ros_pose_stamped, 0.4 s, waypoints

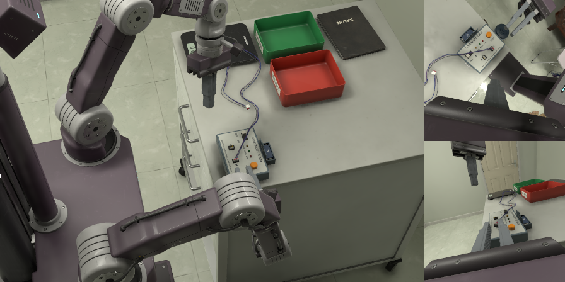R 425 74 736, 0 97 -24, 100 0 0, 18. L 376 258 819, -10 -34 -94, -85 -46 26, 0. Camera 142 -792 2083, 13 59 -80, 97 -23 -1
right_pose: {position: {x: 0.4246, y: 0.0741, z: 0.7357}, orientation: {x: -0.556, y: -0.556, z: -0.436, w: 0.437}}
right_gripper: {position: 0.0184}
left_pose: {position: {x: 0.3764, y: 0.2579, z: 0.8192}, orientation: {x: 0.854, y: -0.489, z: 0.040, w: 0.175}}
left_gripper: {position: 0.0000}

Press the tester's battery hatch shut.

right_pose: {position: {x: 0.4246, y: 0.0738, z: 0.7357}, orientation: {x: -0.556, y: -0.556, z: -0.436, w: 0.437}}
left_pose: {position: {x: 0.4296, y: 0.2095, z: 0.7732}, orientation: {x: 0.781, y: -0.623, z: 0.043, w: -0.020}}
left_gripper: {position: 0.0001}
